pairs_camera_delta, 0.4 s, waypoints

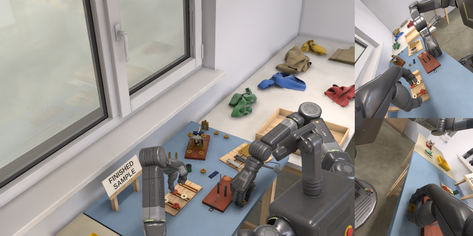R 268 339 1579, 4 84 54, -74 39 -55, 22, tips 15 28 124, 24 65 125, 6 65 125, -10 40 66, -22 39 59. L -1 245 1417, 4 84 54, -55 47 -69, 39, tips 15 -20 125, 24 -74 125, 7 -74 126, -10 -40 66, -22 -39 59. Base. Camera 1167, -4 -84 -54

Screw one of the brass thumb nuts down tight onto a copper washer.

R: position x=+0 y=+0 z=+0 grip=-17 thumb thumb_x=+0 thumb_y=+5 thumb_z=-1 index index_x=+0 index_y=-4 index_z=+0 middle middle_x=+0 middle_y=-4 middle_z=-1 ring ring_x=+0 ring_y=+0 ring_z=+0 little little_x=+0 little_y=+0 little_z=+0 | L: position x=+0 y=+0 z=+0 grip=+1 thumb thumb_x=+0 thumb_y=+0 thumb_z=+0 index index_x=+0 index_y=+0 index_z=+0 ring ring_x=+0 ring_y=+0 ring_z=-1 little little_x=+0 little_y=+0 little_z=+0
